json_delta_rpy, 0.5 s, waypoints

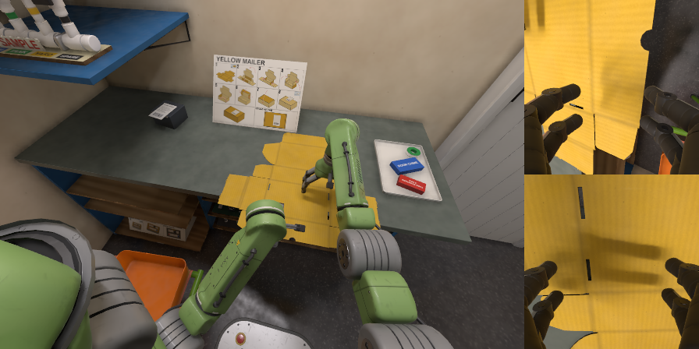R 605 -80 841, 0 0 -100, -3 100 0, 112, tips 18 -64 146, 18 64 147, -18 65 147, -18 -64 147. L 427 64 846, 45 1 -89, -89 -3 -45, 66, tips 18 42 147, 18 -40 147, -18 -40 147, -18 41 147. Base. Head 14 50. Camera 108 18 1471, 62 15 -77, 24 -97 0

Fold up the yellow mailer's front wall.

{"right": {"position": {"x": -0.2, "y": -0.1, "z": -21.6}, "rotation": {"roll": 0.0, "pitch": -0.1, "yaw": -0.1}, "thumb": {"thumb_x": 0.0, "thumb_y": -0.1, "thumb_z": 0.5}, "index": {"index_x": 0.0, "index_y": 0.4, "index_z": -0.1}, "middle": {"middle_x": 0.0, "middle_y": 0.4, "middle_z": -0.1}, "ring": {"ring_x": 0.0, "ring_y": -0.4, "ring_z": -0.1}}, "left": {"position": {"x": 3.8, "y": 0.1, "z": -40.9}, "rotation": {"roll": 0.2, "pitch": 0.1, "yaw": -0.1}, "thumb": {"thumb_x": 0.0, "thumb_y": -0.3, "thumb_z": 0.0}, "index": {"index_x": 0.0, "index_y": -0.4, "index_z": 0.0}, "middle": {"middle_x": 0.0, "middle_y": -0.3, "middle_z": 0.1}, "ring": {"ring_x": 0.0, "ring_y": 0.4, "ring_z": 0.0}}, "base": {"forward": -0.1, "left": 0.0, "turn_left": 0.0}, "head": {"pan": -0.1, "tilt": -0.1}}
